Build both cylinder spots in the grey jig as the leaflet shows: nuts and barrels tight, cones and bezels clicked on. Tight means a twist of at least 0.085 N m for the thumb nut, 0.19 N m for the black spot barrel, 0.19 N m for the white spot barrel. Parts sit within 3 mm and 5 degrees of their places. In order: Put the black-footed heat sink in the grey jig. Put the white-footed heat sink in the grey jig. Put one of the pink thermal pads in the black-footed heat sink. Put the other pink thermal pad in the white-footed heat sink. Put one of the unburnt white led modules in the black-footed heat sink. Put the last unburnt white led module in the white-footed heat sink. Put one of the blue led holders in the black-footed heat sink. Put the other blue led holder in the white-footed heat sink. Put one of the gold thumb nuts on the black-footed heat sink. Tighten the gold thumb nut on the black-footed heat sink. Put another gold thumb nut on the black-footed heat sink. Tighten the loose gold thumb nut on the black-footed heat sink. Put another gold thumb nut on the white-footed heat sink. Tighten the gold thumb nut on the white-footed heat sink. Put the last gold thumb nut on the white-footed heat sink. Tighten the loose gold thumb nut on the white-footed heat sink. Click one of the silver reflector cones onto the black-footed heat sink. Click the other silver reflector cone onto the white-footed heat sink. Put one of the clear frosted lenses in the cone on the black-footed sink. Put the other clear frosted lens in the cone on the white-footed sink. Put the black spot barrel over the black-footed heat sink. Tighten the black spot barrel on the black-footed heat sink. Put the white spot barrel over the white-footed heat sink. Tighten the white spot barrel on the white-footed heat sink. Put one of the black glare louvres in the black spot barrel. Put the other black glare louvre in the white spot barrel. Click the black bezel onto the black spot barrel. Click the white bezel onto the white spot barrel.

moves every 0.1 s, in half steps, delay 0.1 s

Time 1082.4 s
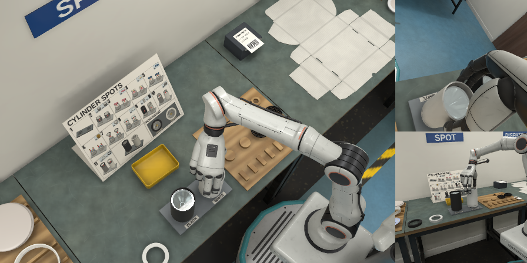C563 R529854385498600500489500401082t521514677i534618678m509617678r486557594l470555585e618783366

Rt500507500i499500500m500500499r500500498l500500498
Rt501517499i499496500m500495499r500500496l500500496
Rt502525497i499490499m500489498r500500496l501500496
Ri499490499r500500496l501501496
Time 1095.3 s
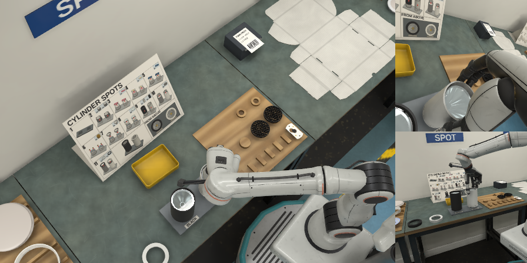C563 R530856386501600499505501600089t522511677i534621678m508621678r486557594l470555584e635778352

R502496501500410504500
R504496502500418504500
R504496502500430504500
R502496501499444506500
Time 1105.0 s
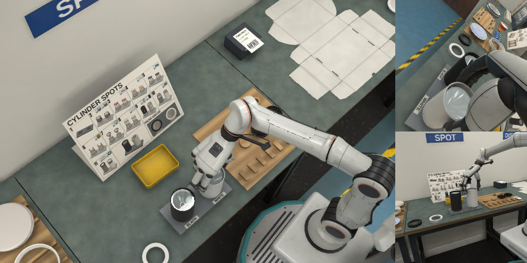C563 R530855385498600501436500423089t522511677i534621678m509621678r486557594l470555585e633779357

R500502500497416496500t499502500i500497500m500498500
R500500500498446495500t499508500i500492500m500492500
R500500500498480495500t500505500i500494500m500494500
Rt500505500i499499500m500499500r500500499l500500499
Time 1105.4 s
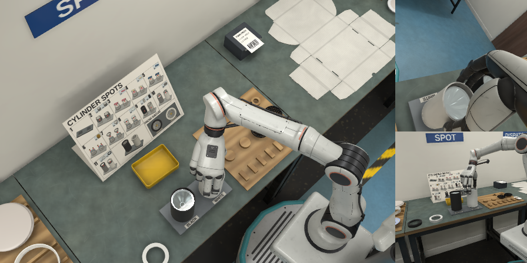C563 R529855385498600500488500401083t521513677i534617678m509618678r486557594l470555585e618783366

Rt500514499i499496500m500498499r500500496l501501497
Rt501524498i499491500m500493499l501501496
Rt501524497i499490499m500491498r500500496l501501496
Rt502526497i499485499m500487498r500500496l501501496
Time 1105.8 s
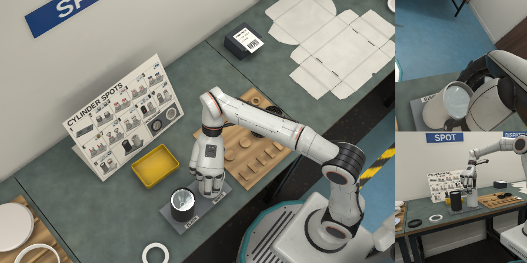C563 R529855385500600499489499401078t521517677i534616678m509616678r486557591l470556582e616783367

Rm500486498r500500496
Rm500487498r500501496l500501497
Rr500501496l500501497
R503500499500504500500
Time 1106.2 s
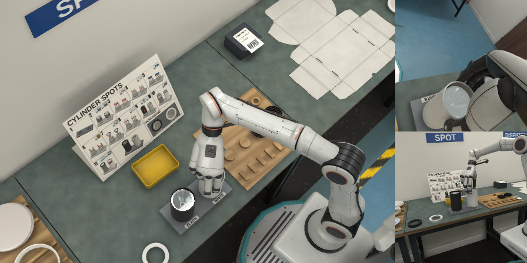C563 R529855385500600499489499401077t522517677i534615678m509615678r486557586l470557577e616783367

R503500499500534500500r499501496l500501497
R502500501500570500500
R502500501499588502500
R504500500501590503500r500502499l500501499
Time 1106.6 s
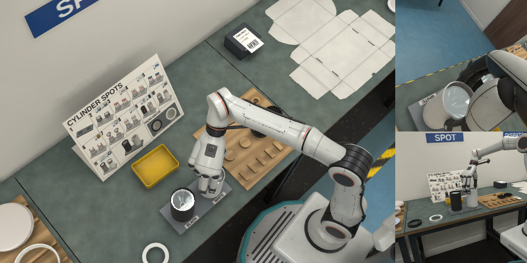C563 R529855385501600499464500407077t521517677i534615678m509615678r486558581l469559574e623781364

R504500500503586504500
R504500502503582504500
R504500502503574504500r499502499
R504500500503564504500
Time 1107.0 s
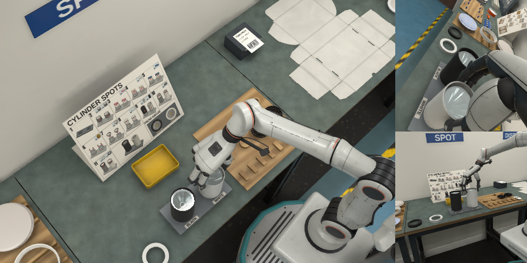C563 R529855385502600498415501448077t521517677i534615678m509615678r486560580l469560573e640778353

R503500499503560504500
R503500499504556502500
R503500499502552501500
R503500499502548501500
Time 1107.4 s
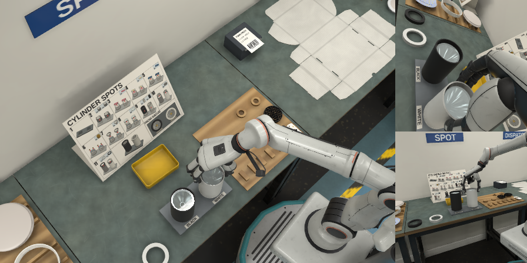C563 R529855385500600498400500492077t521517677i534615678m509615678r485561580l469560573e652779346

R503500499502548501500
R503500499502548501500
R503500499503548499500
R503500499501546498500
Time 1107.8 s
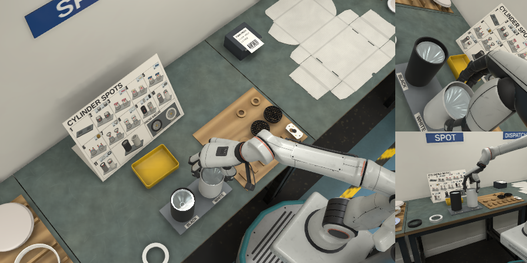C563 R530856385499600498404500530077t521517677i534615678m509615678r485561580l469560573e659780345

R501500498501548498500
R501500498501552498500
R500500500501558498500
R502500501501562498500
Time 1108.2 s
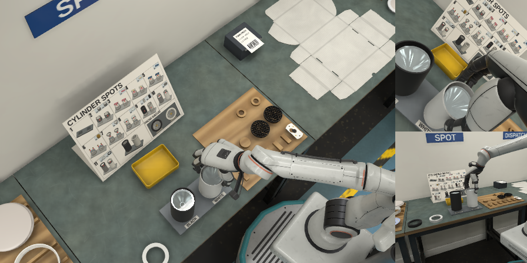C563 R530856386499600499422500563077t521517677i534615678m509615678r485561580l469560573e660780348

R502500501500572496500
R500500500500582496500
R501500498500588496500
R501500498499590497500
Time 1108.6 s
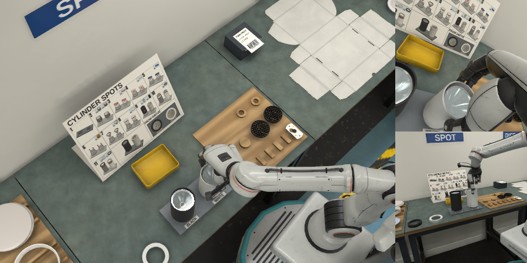C563 R530856386498600499466500594077t521517677i534615678m509615678r485561580l469560573e649779351

R500500500499592497500
R500500500498590495500
R501500498497590496500
R501500498497586496500
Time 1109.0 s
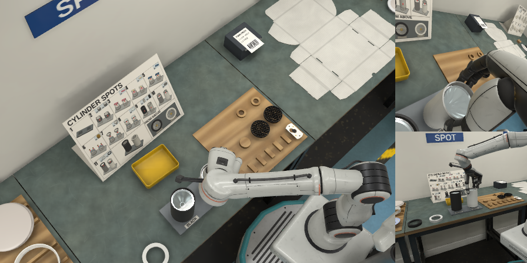C563 R530856385498600500535500594077t521517677i534615678m509615678r485561580l469560573e627779352

R500500500497556496500t505526497
hold
R505500498498506499500t513526497i497487498
hold
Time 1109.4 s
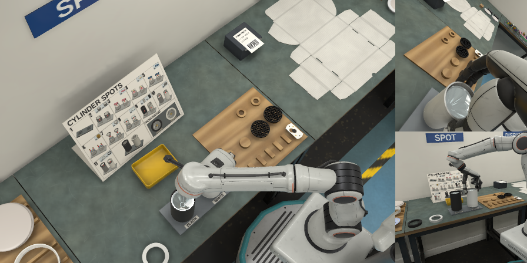C563 R530856385500600500568500573077t514518676i536615678m510616678r485561580l469560573e614783353

Rt514526497m498486497
R504500500497506501500t511521498i497489499m498489498
Rt504508500i499496500m499496500
Rt499500500i500501500m501500500
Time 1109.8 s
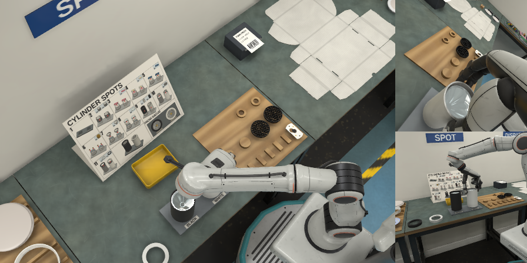C563 R530856385500600500568500573077t516518676i536615678m509616678r485561580l469560573e614783353

Rt499499500i500501500m501501500
R502500501t500499500i500502500m500502500
Rt500498500i500502500m500502500
Rt501495500i500505500m500505500r500499501l500499501
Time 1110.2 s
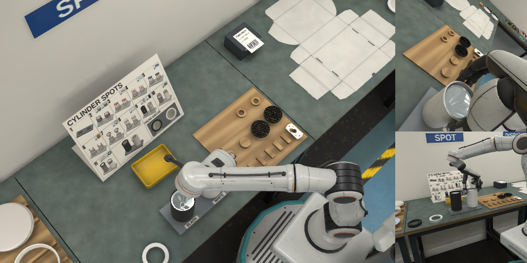C563 R530856385500600500569500572081t515516676i536617678m510618678r485561580l469560573e614783353

Rt503490500i499509500m500510500r501496504l501497504
Rt505491500i498509500m499509500r501496506l502496506
Rm499505500r500498508l500499505
Rt503498500m499501500l500499504
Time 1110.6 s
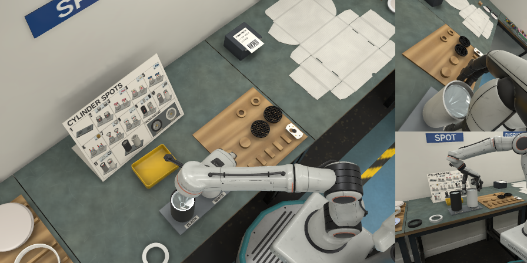C563 R530856385500600499570501571099t518507676i535626678m510627678r486557584l469557576e613783353

hold
Rr500500503l501500502
Rr500500503l501500502
Rr500500503l501500502
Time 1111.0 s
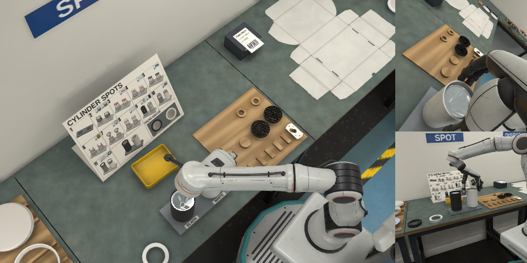C563 R530856385500600499570501571103t521505676i534628678m509628678r486557591l469556581e613783353

Rr500500503l500500503
Rl500500502
R502496501t501503500i500498500m500498500
R502486501t500506500i500495500m500495500
R504472502t500506500i500495500
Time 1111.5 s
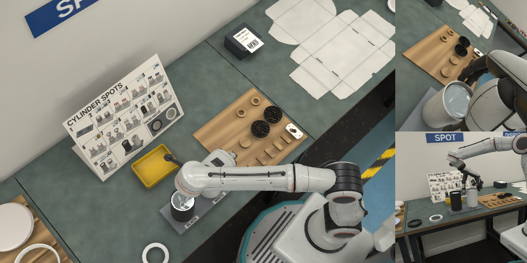C563 R530856385500600499570501571100t521506676i534627678m509627678r486557594l469556584e613783353

R509456509500490500500t500504500i500495500m500495500
R517444517500480500500t500506500r500500499l501500500
R533452538500472500500t500501500r500501500
R547472555500466500500
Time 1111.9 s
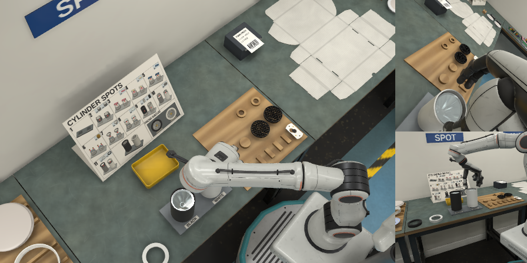C563 R532846388500600499562501578087t521513676i534621678m509622678r486557594l470556584e617782353

R555492566500462500500
R557502566502462501500
R557512566502464501500
R557518566502464501500
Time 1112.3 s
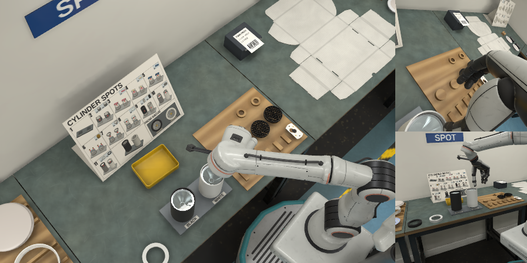C563 R544845402500600499538501593088t521512676i534621678m509621678r486558594l470556584e635778353

R555522566504464502500
R555524563504464502500
R555528563504464502500
R553532562504464502500
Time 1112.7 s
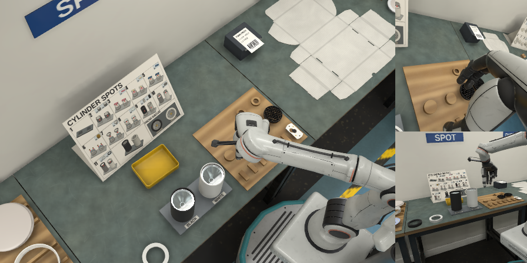C563 R556850416500600498510501600088t521512676i534621678m509621678r486558594l470556584e652779348

R553534562504464502500
R553536562504464502500
R552538559504466502500
R550540559504466502500
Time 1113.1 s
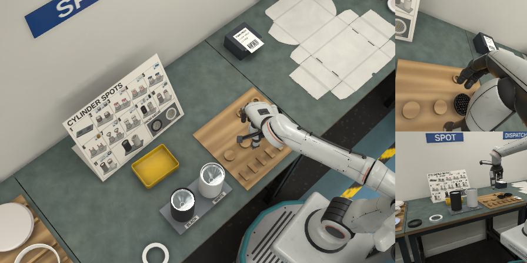C563 R567858430500600499481501598088t521512676i534621678m509621678r486558594l470556584e660781339

R546542557504466502500
R544544553504466502500
R538544546504470502500
R534544540502474501500
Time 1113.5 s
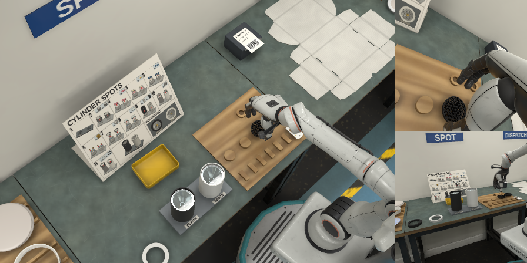C563 R576867442501600499455501589088t521512676i534621678m509621678r486558594l470556584e656781334

R525538527502480501500
R515530516502486501500
R506518505502494501500
R502506501502498501500
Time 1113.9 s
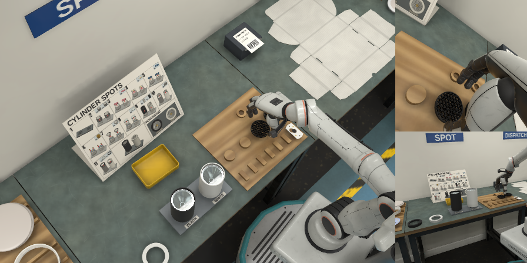C563 R580875447500600499442501582088t521512676i534621678m509621678r486558594l470556584e650780336

R502500501
hold
R500500500
R500508500
R502520501
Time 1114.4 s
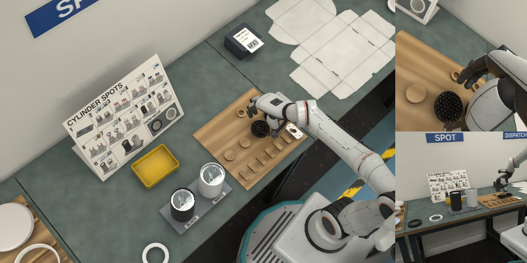C563 R580875447500600500442500582088t521512676i534621678m509621678r486558594l470556584e650780336

R503530499
R501534498
R500530500
R500522500
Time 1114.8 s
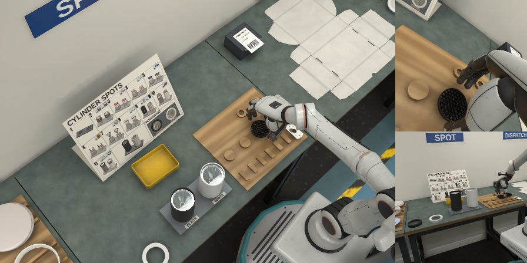C563 R580881447500600500442500582088t521512676i534621678m509621678r486558594l470556584e649779338

hold
R501502498
R500500500
Rt500501500i500499500m500499500
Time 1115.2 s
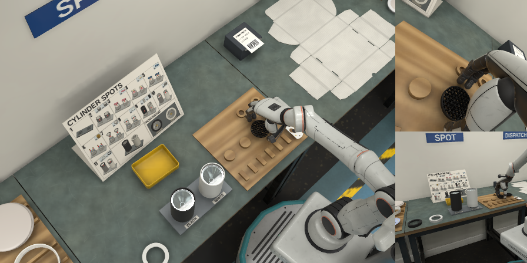C563 R580884447500600500442500582088t521512676i534621678m509621678r486558594l470556584e648779339

Rt500507500i500493500m500493500
Rt500512500i500488500m500488500
Rt500512500i500488500m500488500
Rt500502500i500499500m500499499r500500499
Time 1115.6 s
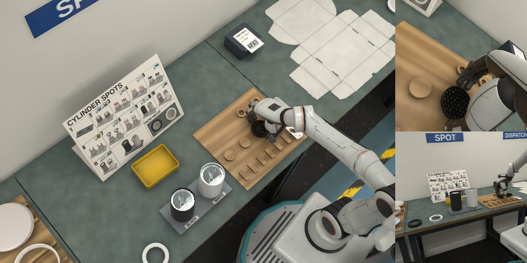C563 R580884447500600500442500582074t521518676i534614678m509614678r486558594l470556584e648779339

Rt501506500i499500500m500500499r500500497l500500498
Rt501510499i499498500m500498499r500500496l501500496
Rm500496499r500500496
Rt500509499i500493499m500494499r500500496l501501496
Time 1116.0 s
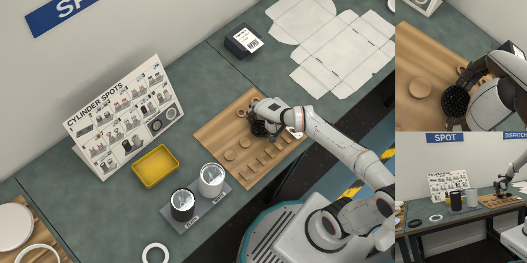C563 R580884447500600500442500582070t522521677i533613678m509613678r486557591l470556582e648779339

Rt500509499m500493499r500500496l501501497
Rr500501496l500501497
Rm500495499r500501496l500501497
hold
